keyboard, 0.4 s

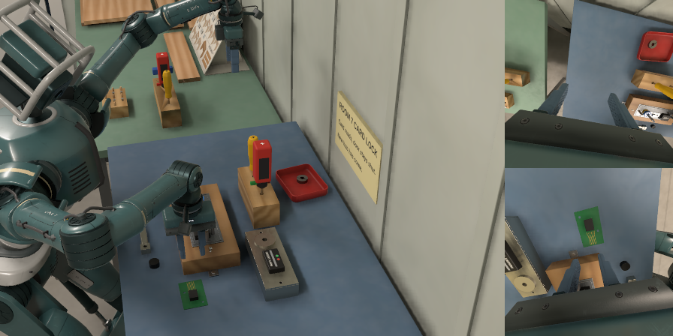R -163 999 1163, 0 100 0, -97 0 -23, 34. L -77 810 1775, 0 100 -1, 20 -1 -98, 74. Base. Camera 1932, -1 55 83, 100 2 0

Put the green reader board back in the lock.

R> f13 s48
